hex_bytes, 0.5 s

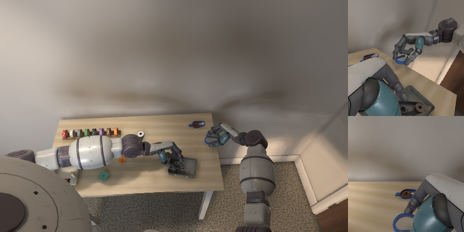R 178 1124 643, -71 70 -10, -13 0 99, 18, tips 24 29 153, 22 87 155, 8 46 85. L -1 1106 502, 55 70 -45, -63 -1 -78, 19, tips 22 -30 153, 23 -84 155, 9 -55 81. Base. Camera 1171, -1 82 58, 100 1 0

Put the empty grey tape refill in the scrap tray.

800800800800800800F968008008008008008008008008006E67D196482E7FC7F1F7C800800800800800800800800800800800800
